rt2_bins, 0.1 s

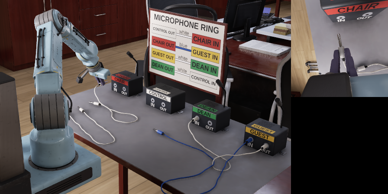R 603 402 75, 43 6 -90, 12 -99 -1, 12. Base. Camera -639 -1116 814, 66 64 -39, 70 -71 1

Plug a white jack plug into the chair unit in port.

0 134 129 120 127 127 121 253 128 128 128
